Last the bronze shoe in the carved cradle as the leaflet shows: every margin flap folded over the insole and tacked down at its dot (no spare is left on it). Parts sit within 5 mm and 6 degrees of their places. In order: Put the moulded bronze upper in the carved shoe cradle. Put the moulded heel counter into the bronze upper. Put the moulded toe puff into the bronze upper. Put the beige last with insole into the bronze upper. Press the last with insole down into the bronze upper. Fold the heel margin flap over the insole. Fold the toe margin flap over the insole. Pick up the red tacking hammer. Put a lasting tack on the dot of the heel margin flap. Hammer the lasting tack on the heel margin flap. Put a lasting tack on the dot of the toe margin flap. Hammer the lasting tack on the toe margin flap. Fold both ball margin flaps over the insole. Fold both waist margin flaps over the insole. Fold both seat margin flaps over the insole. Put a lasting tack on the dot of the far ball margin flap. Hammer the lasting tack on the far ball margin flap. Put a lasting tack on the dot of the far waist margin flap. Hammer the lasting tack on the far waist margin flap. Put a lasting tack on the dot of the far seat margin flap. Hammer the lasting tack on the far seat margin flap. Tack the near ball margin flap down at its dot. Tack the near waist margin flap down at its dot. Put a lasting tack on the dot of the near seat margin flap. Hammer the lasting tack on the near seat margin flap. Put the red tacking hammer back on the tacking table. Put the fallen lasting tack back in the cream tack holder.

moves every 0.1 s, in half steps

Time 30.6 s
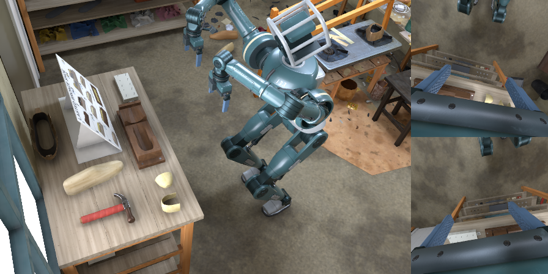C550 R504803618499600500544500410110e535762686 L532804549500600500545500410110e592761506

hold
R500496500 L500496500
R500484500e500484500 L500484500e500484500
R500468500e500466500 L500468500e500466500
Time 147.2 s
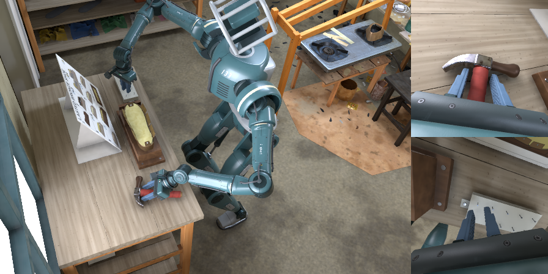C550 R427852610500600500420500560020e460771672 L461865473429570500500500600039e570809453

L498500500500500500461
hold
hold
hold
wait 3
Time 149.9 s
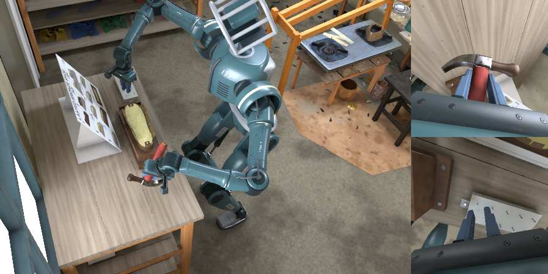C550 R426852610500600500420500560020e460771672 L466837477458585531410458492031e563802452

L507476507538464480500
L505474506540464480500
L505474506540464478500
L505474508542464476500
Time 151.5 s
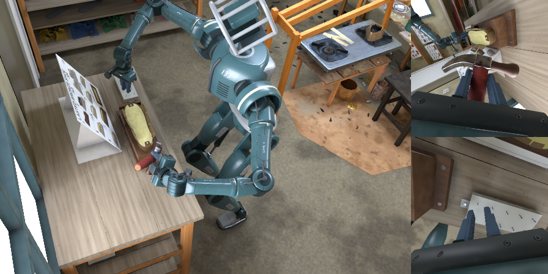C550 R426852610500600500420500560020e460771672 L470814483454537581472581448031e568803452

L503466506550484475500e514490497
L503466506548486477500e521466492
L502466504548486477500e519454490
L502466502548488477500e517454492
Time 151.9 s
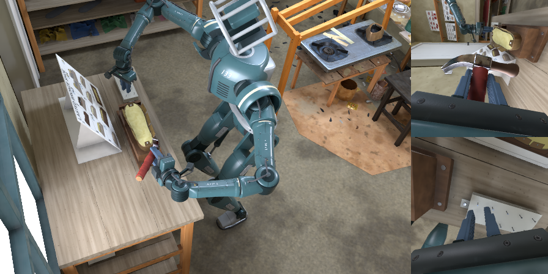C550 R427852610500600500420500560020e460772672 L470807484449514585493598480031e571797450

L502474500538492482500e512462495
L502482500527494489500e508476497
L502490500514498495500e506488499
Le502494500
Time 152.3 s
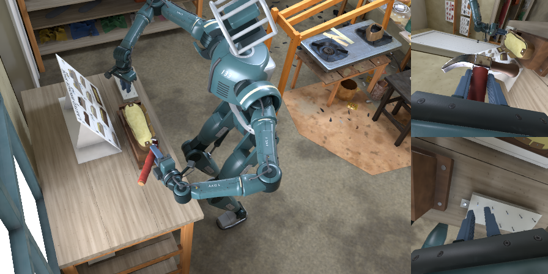C550 R427852610500600500420500560020e460771672 L471804483447504584502600497031e573792450

L500498500502500500500
hold
L500498502
R500502500500500500496
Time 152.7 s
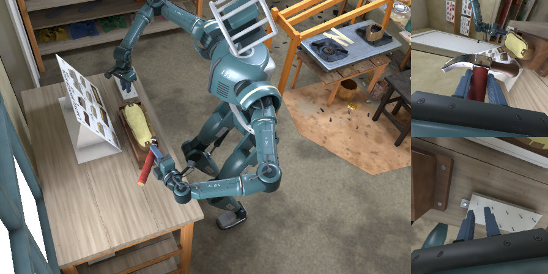C550 R426852610500600500420500560020e460772672 L471804484446503584502600497031e573791449

R500508498500500502500
R500516496498500504500e498514500
R501524494499500506500e498524504
R501528494499500506500
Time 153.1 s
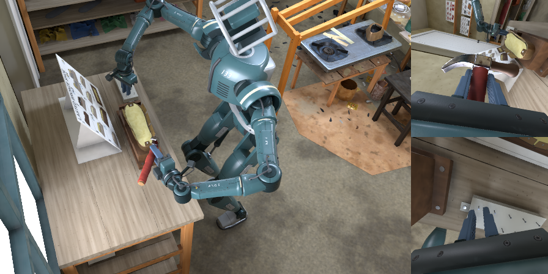C550 R427856609497600500420498560016e460774672 L471803484446503584502600497031e573791449

R500524496498500504500 L500498500
R500518498
hold
R500504500
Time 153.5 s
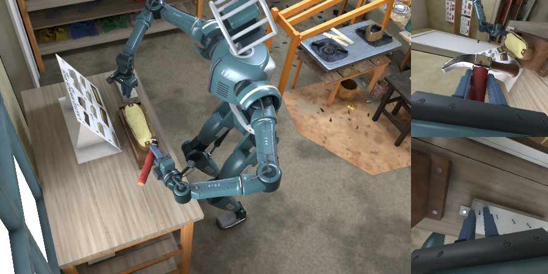C550 R426859609496600499420497560016e459776671 L471804484447503584502600497031e573791449

hold
hold
R500500502500500500484
hold
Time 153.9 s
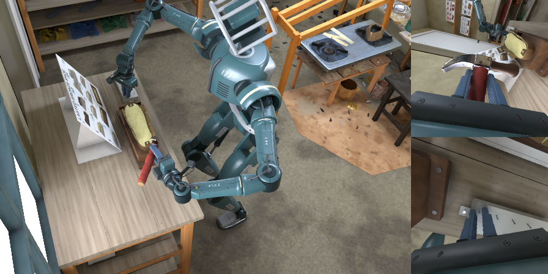C550 R426859609496600499420497560008e459776671 L471804484447503584502600497031e573791449

hold
hold
hold
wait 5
R500496500 L504502500
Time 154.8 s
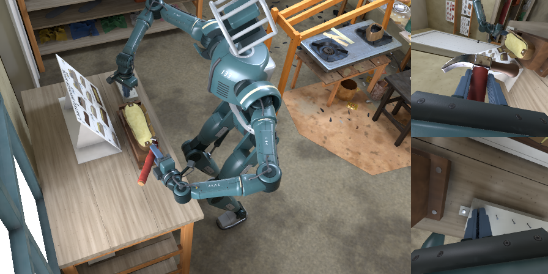C550 R426859609496600499420497560002e459776672 L471804484446503584502600497031e573791449

R500490500 L508504497502498500500
R502482500 L510504497504498502500
R502474500 L510504495504498502500
R502464496 L506502497
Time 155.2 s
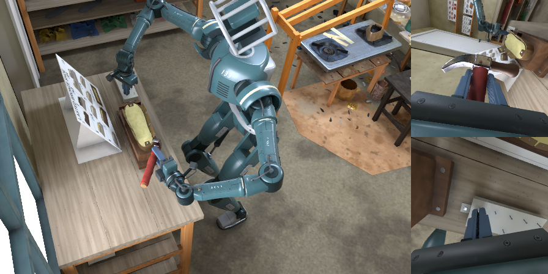C550 R427854609496600499420497560002e460775672 L473805483445501584501600499031e575792450

R503454490
R511438473502500498500
R520428454502500496500
R526426437502500496500
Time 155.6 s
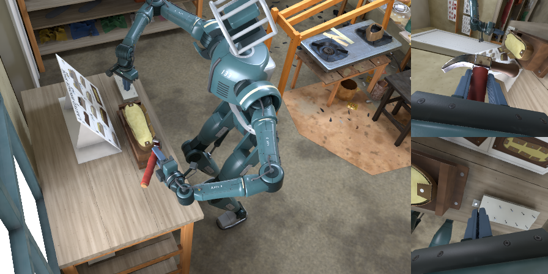C550 R430840601497600500420498560002e459770670 L473805483445501584501600499031e575792450

R529432429502502496500e483460447
R534452416e479464434
R537476406500500498500e476476422
R540492398e475484412
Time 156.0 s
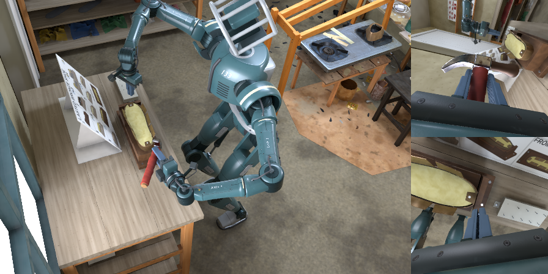C550 R437831581499600501420499560002e455763656 L473805483445501584501600499031e575792450

R540498396e481486405
R542502395
R542502393
R542500393
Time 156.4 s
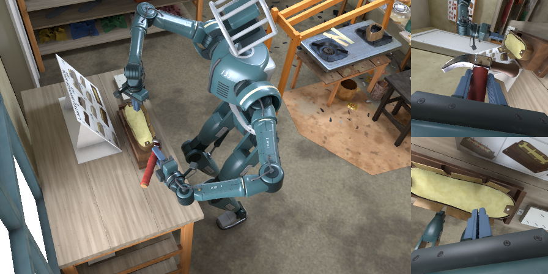C550 R447831558500600501420499560002e452761634 L473805483445501584501600499031e575792450

R542500393
R540500396
R540500396
R539506404
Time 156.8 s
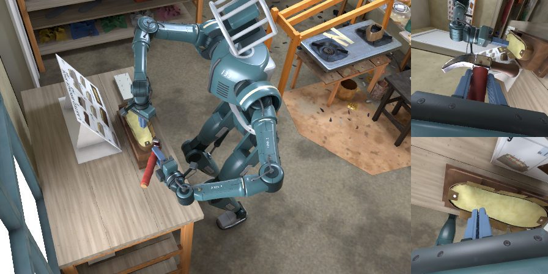C550 R456832534500600501420499560002e454763610 L473805483445501584501600499031e575792450

R534510416
R523512444
R511512471
R503508490
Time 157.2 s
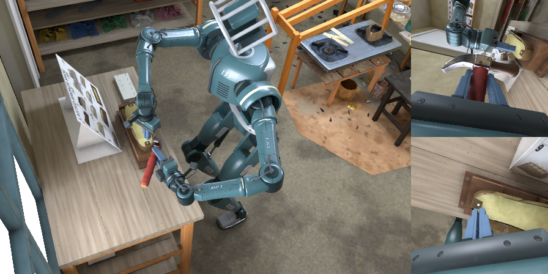C550 R460834523500600500420500560002e459766597 L473805483445501584501600499031e575792450

R500504498
hold
hold
R500504500
R500510500
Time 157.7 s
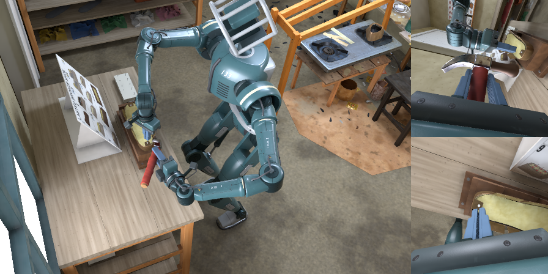C550 R460835523500600500420500560002e459766597 L473805483445501584501600499031e575792450

R502518500e502502496
R502520500
R502516500
R500512502
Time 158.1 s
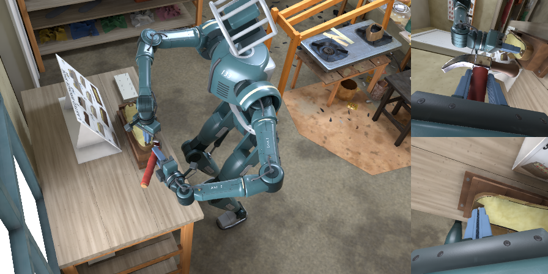C550 R460839523500600500420500560002e459767596 L473805483445501584501600499031e575792450

R500508502
R500506500
R500506500
R500508500
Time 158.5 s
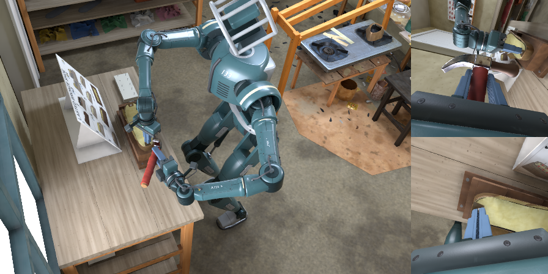C550 R460840523499600500420500560002e459768596 L473805483445501584501600499031e575792450

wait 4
R500506502
R500508502
hold
hold
R500508502500500498518
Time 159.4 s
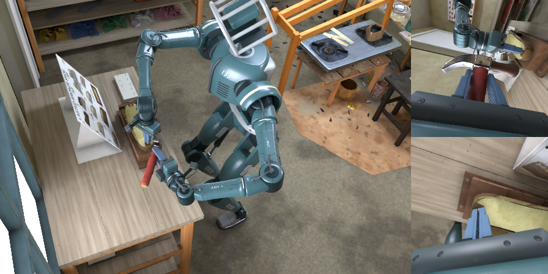C550 R460840523499600500420500560002e458768596 L473805483445501584501600499031e575792450

hold
hold
hold
R502498500
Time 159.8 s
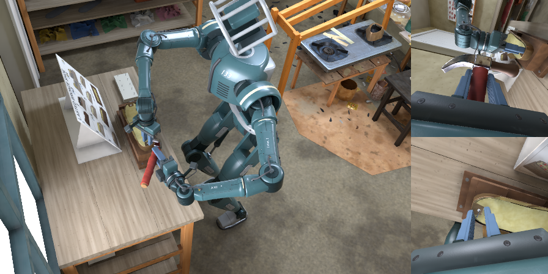C550 R460841524500600500420500560020e458769597 L473805483445501584501600499031e575792450

hold
R500496500
R500492500
R500484500 L497498508
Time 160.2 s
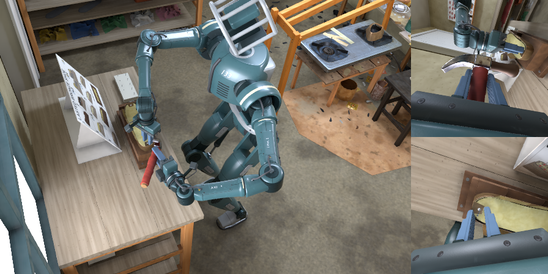C550 R460840523500600500420500560020e458768597 L473805483445501584501600499031e575792450

R500474500 L490498523500500500500
R497468512 L480496544
R491468531 L470494565498500498500
R483476556 L466492580
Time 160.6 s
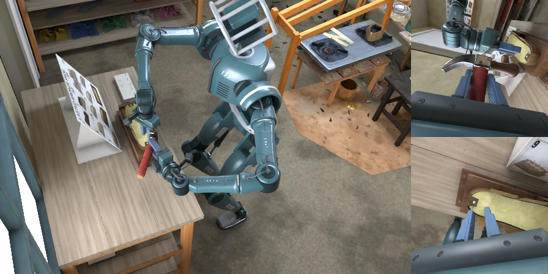C550 R459833528500600499420500560020e457765600 L467804494445503584502600498031e572792450

R476488579 L464492586
R473498593502500500500 L462492586500500500500
R473500597 L464492584498500498500
R473500597 L469494571
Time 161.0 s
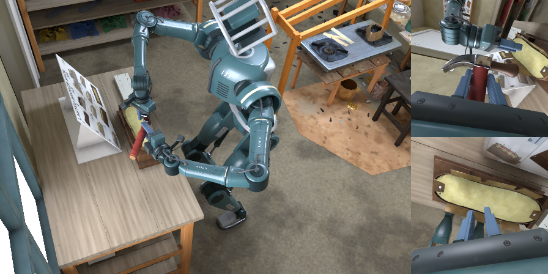C550 R453832549500600500420500560020e452762619 L459803513445504584503600497031e563792450

R474500599 L479496550
R473500597 L489498529
R473500597 L495498513
R471500597
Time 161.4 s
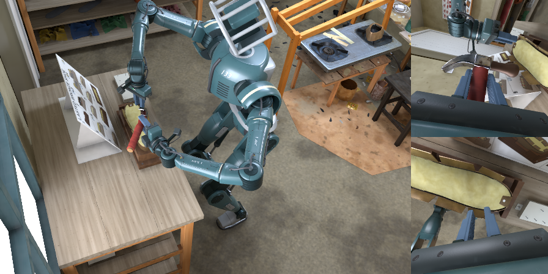C550 R447833570500600500420500560020e452762641 L457803518445504584503600497031e558792451

R473500597
R473500595
R473504593
R475520589
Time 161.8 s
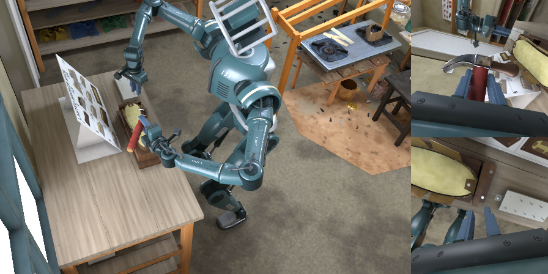C550 R441833592500600500420500560020e456765662 L457803518445504584503600497031e558792451

R478540581
R481554574
R481560570500500500500
R484556560
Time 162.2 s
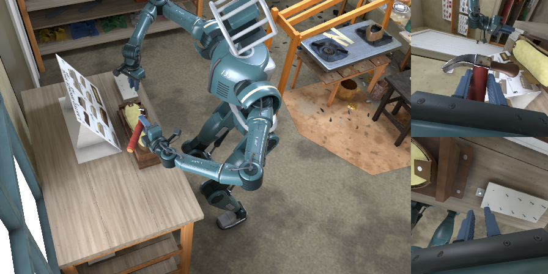C550 R437846608500600500420500560020e462773675 L457803518445505584503600497031e558792451

R486542544
R492524525
R497510510
hold
